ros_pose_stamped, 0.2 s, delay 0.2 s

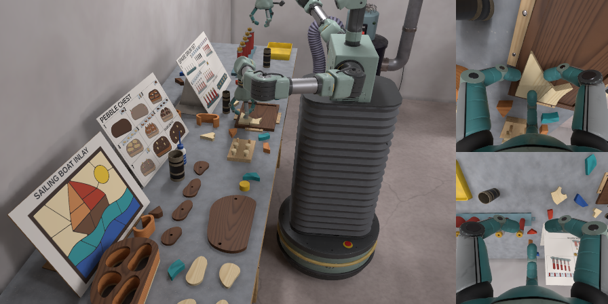R 418 -394 298, 0 -1 -100, 58 82 -1, 45, tips 0 -30 132, 27 15 133, -27 15 133. L 473 92 30, 0 1 -100, -69 -72 0, 40, tips 0 28 132, 24 -14 133, -24 -14 133. Base. Camera 347 1820 981, 10 -83 -55, -99 -11 0
right_pose: {position: {x: 0.4182, y: -0.3937, z: 0.2982}, orientation: {x: -0.303, y: -0.953, z: 0.004, w: 0.000}}
right_gripper: {position: 0.0449}
right_thumb: {thumb_x: 0.0000, thumb_y: -0.0299, thumb_z: 0.1320}
right_index: {index_x: 0.0267, index_y: 0.0150, index_z: 0.1325}
right_middle: {middle_x: -0.0268, middle_y: 0.0155, middle_z: 0.1327}
left_pose: {position: {x: 0.4731, y: 0.0924, z: 0.0297}, orientation: {x: -0.928, y: 0.372, z: 0.003, w: 0.002}}
left_gripper: {position: 0.0400}
left_thumb: {thumb_x: 0.0000, thumb_y: 0.0283, thumb_z: 0.1324}
left_index: {index_x: 0.0240, index_y: -0.0138, index_z: 0.1327}
left_middle: {middle_x: -0.0243, middle_y: -0.0139, middle_z: 0.1326}
base: {forward: 0.0000, left: 0.0000, turn_left: 0.000}

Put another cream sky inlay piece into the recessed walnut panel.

right_pose: {position: {x: 0.4181, y: -0.3936, z: 0.2982}, orientation: {x: -0.303, y: -0.953, z: 0.004, w: 0.000}}
right_gripper: {position: 0.0451}
right_thumb: {thumb_x: 0.0000, thumb_y: -0.0301, thumb_z: 0.1320}
right_index: {index_x: 0.0267, index_y: 0.0151, index_z: 0.1324}
right_middle: {middle_x: -0.0272, middle_y: 0.0149, middle_z: 0.1326}
left_pose: {position: {x: 0.4729, y: 0.0923, z: 0.0359}, orientation: {x: -0.928, y: 0.372, z: 0.003, w: 0.002}}
left_gripper: {position: 0.0399}
left_thumb: {thumb_x: 0.0000, thumb_y: 0.0282, thumb_z: 0.1324}
left_index: {index_x: 0.0240, index_y: -0.0139, index_z: 0.1326}
left_middle: {middle_x: -0.0248, middle_y: -0.0136, middle_z: 0.1326}
